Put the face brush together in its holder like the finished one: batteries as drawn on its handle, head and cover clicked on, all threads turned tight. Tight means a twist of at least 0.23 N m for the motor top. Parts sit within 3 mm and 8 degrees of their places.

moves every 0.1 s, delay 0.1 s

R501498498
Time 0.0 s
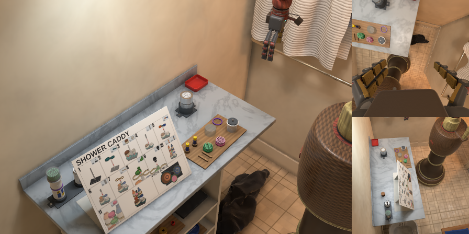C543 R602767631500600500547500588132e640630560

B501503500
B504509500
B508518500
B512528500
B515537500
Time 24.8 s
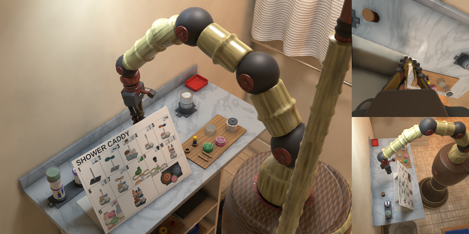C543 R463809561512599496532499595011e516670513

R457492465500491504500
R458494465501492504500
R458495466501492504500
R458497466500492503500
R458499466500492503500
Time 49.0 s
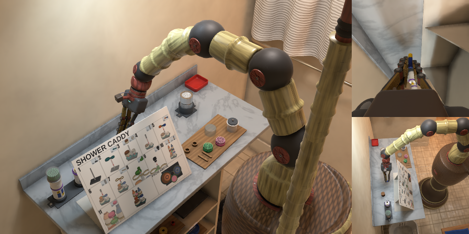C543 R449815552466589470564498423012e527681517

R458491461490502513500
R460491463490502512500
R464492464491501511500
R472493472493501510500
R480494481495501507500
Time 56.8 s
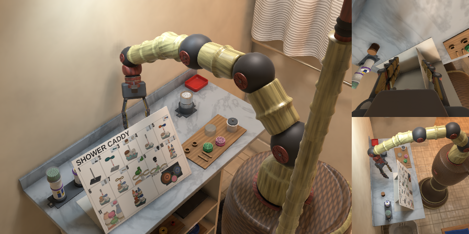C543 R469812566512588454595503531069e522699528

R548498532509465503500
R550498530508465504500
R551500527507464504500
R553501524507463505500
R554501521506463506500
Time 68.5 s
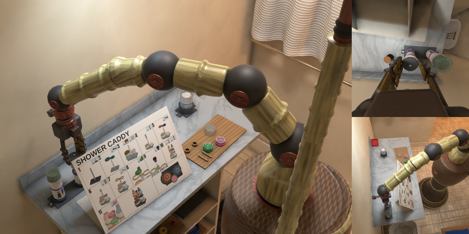C543 R410808519501600500440501420049e497687487

hold
R502497500
hold
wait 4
R503499499499499500500
R503500498
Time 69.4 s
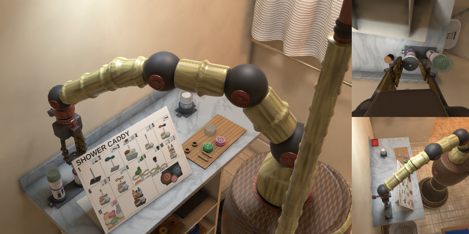C543 R410808519501600500440501420049e497688487

R503505498
R502508499
R502509500
R501506500500500501500
R502505500
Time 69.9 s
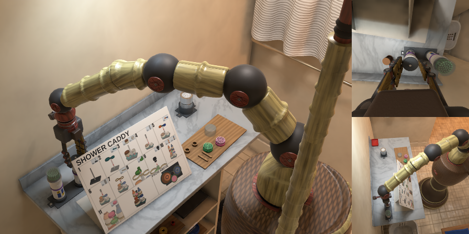C543 R410812518501600500441500419049e497690487

R502503500
R502501500
hold
hold
hold
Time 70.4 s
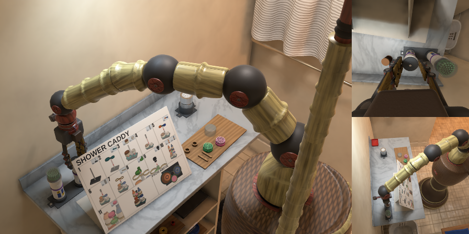C543 R410813518500600500441500419049e496691487

hold
R502500500500513500500
R503500500500528501500
R503500500500542501500
R503500501500550500500
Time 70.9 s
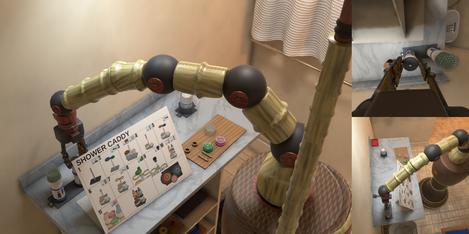C543 R410813518500600500422500437049e496690487

R502500501500554500500
R502500500500556500500
R503500500500556500500
R503500500500556500500
R503500500500555500500
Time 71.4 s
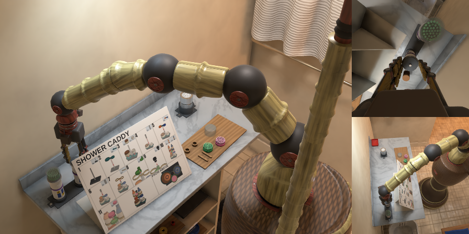C543 R411813518499600500408500539049e497690488

R502500500500555500500
R502500500500556500500
R503500500500556500500
R503500500500556500500
R503500500500555500500
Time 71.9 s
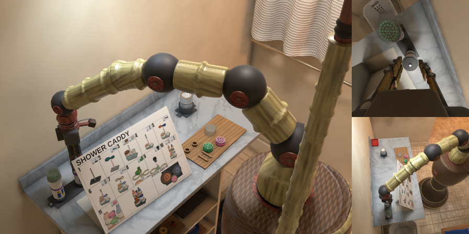C543 R411813518499600500484500599049e496689488

R502500500500555500500
R502500500500556499500
R502500500500556499500
R502500499500555500500
R502500499500555500500
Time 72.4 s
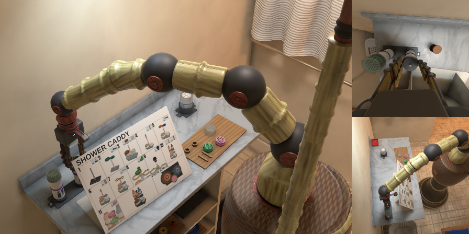C543 R411813518500600500567500574049e496689488

R502500500500556500500
R502500500500556500500
R502500500500556500500
R502500500500555500500
R502500500499555500500
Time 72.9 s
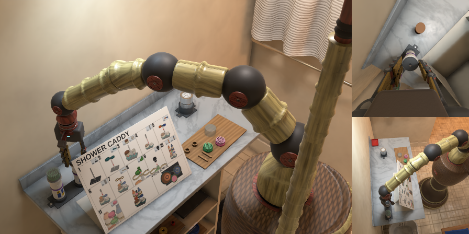C543 R410814518499600500597501474049e496689488

R502500500499556500500
R502500500500556499500
R502500500500556499500
R502500500500554500500
R502500500499549500500
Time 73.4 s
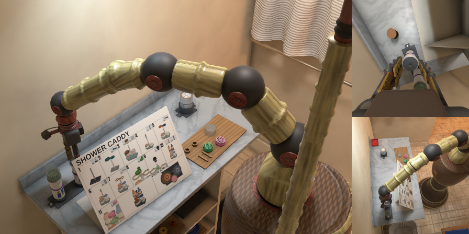C543 R410814518499600500531500405049e495688488

R502500500499540500500
R502499500499524500500
hold
R502499500499502500500
hold
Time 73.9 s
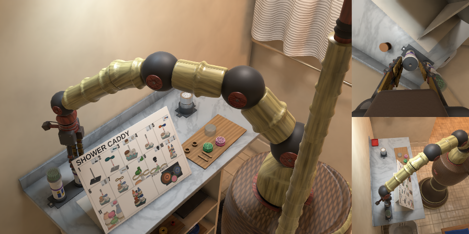C543 R410814518499600500493500400049e495688488

R502500500500501500511
hold
R502500500499500500500
hold
hold
hold
